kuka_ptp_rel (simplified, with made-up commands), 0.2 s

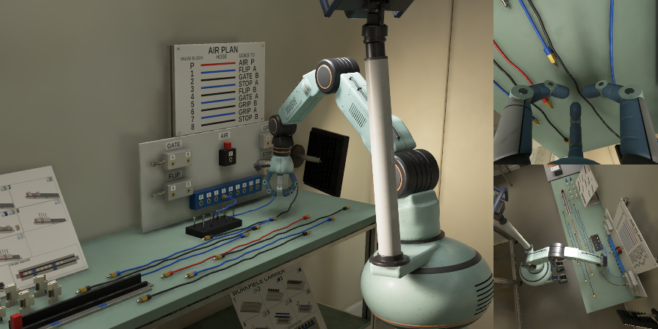R joints 19 38 83 4 50 34, 539 -191 67, 3 -1 -100, 57 -82 2, 23, tips 0 -19 133, 17 10 133, -17 9 132. Torso joints 275. Base. Camera -790 1548 659, 63 -74 -21, -76 -65 1

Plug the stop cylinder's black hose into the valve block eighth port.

PTP_REL {A1 0.31, A2 1.02, A3 -0.90, A4 0.36, A5 0.77, A6 -0.81}
GRIP(23.0)
